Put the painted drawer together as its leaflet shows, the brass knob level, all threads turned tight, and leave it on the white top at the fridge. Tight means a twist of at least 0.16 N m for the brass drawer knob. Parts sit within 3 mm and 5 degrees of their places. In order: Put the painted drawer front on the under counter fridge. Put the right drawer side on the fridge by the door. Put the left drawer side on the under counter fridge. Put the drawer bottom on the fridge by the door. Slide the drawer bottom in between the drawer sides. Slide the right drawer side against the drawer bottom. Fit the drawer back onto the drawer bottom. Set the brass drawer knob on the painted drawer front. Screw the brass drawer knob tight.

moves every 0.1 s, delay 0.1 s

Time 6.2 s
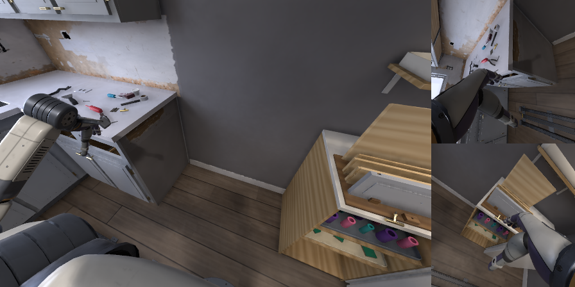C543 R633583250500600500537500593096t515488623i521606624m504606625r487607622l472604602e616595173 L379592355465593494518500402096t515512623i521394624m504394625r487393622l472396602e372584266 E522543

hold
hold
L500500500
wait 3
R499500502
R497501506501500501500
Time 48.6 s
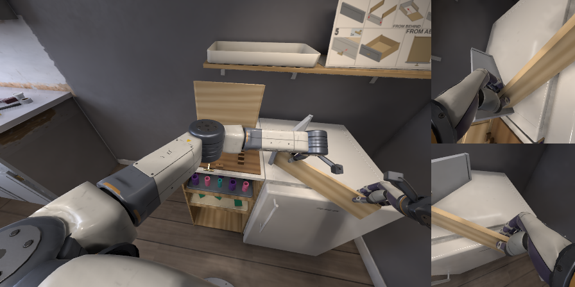C543 R625620313474593527573501568006t515534625i520555625m503555625r487556622l472555610e636570201 L584621357477595523426499433006t515465624i520444625m504443625r487443621l472445609e494566327 E522543

hold
hold
R501502500499500500500t502523492i500492497m501492496r500497499 L499502500t502480492i500512495m500508496
Rt501508498i500497499m500497499r500499500l500499500 Lt501493498i500504499m500503499r500501500
Rt500499500i500501500m500501500r500501500l500501500 Lt500501500i500499500m500499500r500499500l500499500
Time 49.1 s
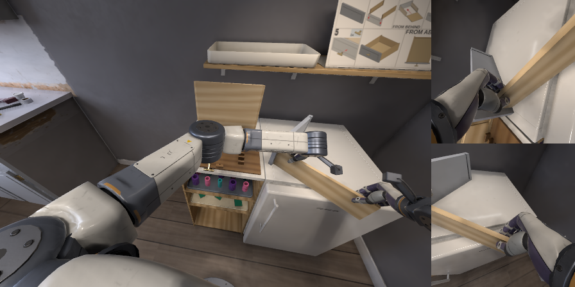C543 R625621313474593526573501568007t515534625i521555625m504555625r487556622l472555610e637570201 L584621357478595523426499433006t515465624i521443625m503443625r487443621l472445609e494566327 E522543

Rt500497500i500503500m500503500r500504500l500502500 Lt500503500i499497500m501497500r500496500l500497500
Rt500496500i500505500m500505500r500504500l499506500 Lt500505500i499495500m500495500r500495500l500496500
Rt500490499i500513500m500510500r501509500l500514500 Lt500511500i500488500m500490500r500490500l500488500
Rt500492499i500511500m500511500r500509500l500514500 Lt500508500m500490500r500491500l500489501
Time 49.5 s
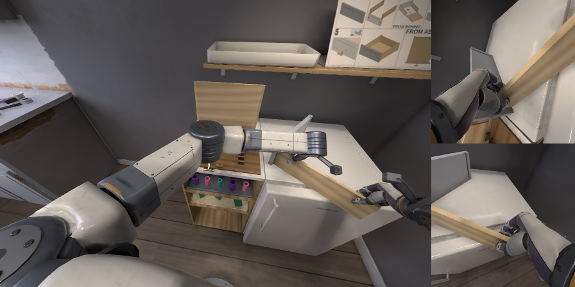C543 R626621312474593526573502568015t515529625i521559625m504559625r487559622l472559610e636570201 L584621357477595523426499432015t515469624i520439626m504439625r487438621l472442609e494566327 E522543

Rt500496499r500509500 Li501494500m500494500l500490501
Rr500505500 Ll500494500
Rt500501500
R500497500t500501500 L501498500
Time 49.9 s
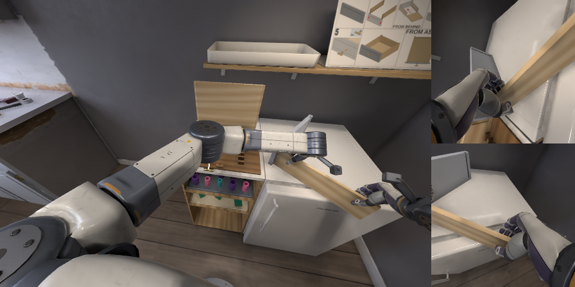C543 R626621313474593526574502568030t515524624i521569625m504569625r487569622l472571610e636570201 L584621357477595523426499432030t515476624i521431626m504431625r487431621l472429609e494566327 E522543

R500486500 L500487500t500499500
R500473500 L500474500
R499463500 L499462500l501500500
R498459502 L498459501e499478504
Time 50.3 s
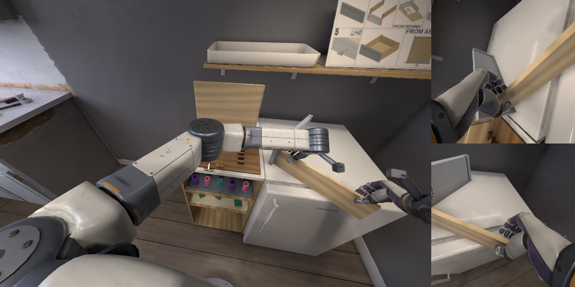C543 R625614312474593526574502568030t515524624i521569625m504569625r488570622l472571610e637567201 L584614357478595523426499432029t515475624i521431626m504431625r487431621l472428609e493562328 E522543

R493460507500498500500 L492459504500499500500e495477506
R487464514500496500500 L484465507499497500500e487480509
R478474523500494500500e501509531 L473475513499495500500e479486513
R470484530500493500500 L463484518500493500500e471491515
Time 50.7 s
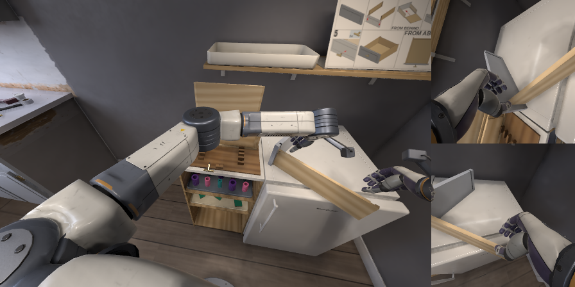C543 R622599316473593525571501570030t515524624i521569625m504569625r488570622l472571610e638568209 L579599359477595522428499430029t515475624i521431626m504431625r487431621l473428609e488554332 E522543

R463490538500492500500 L455490523500491500500
R460496540500491500500 L451496523500490500500
R459497541500490500500 L450497524500490500500
R459498541500490500500e486509551 L450498523500491501500
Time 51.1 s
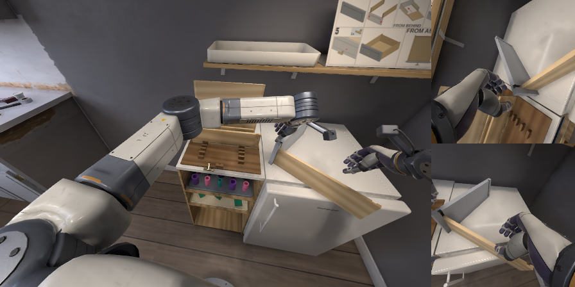C543 R607594331470593522562501578030t515524624i521569625m504569625r488570622l472571610e635574229 L561594368475595519438500422029t515475624i521431626m504431625r487431621l473428609e472552337 E522543

R459498541501491500500e483506550 L450498523500491501500
R459498541501491500500e481505548 L450499524500490500500
R458499541501490500500e478504548 L449499524500490500500
R458498542501490500500 L449498524500490500500
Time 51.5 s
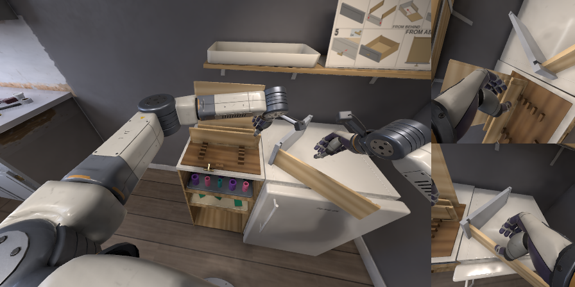C543 R590594348467593518551501586030t515524624i521569625m504569625r488570622l472571610e627577250 L540594377472595516449500414029t515475624i521431626m504431625r487431621l473428609e456553340 E522543

R459497541501491500500 L450497524500490500500
R459497541501491500500 L449498524500490501500e464498499
R459497541501491499500 L449498524500490501500e466495498
R458498541500490499500 L449497524500491500500
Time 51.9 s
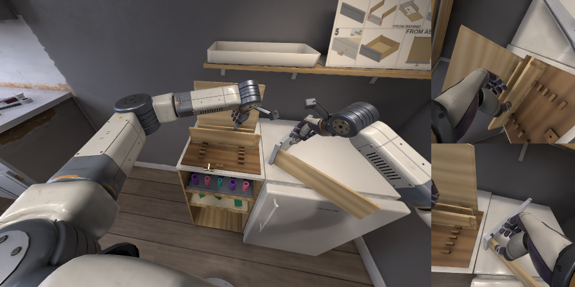C543 R573593365465593514539501592030t515524624i521569625m504569625r488570622l472571610e615576268 L519593387470595512461500408029t515475624i521431626m504431625r487431621l473428609e441552340 E522543

R459498541500491500500 L450498523500491500500
R459498541501491500500 L450498523500490500500
R460500539501491500500 L452500523500490500500
R463503537501491500500e459487529 L454502522500491500500e475499493
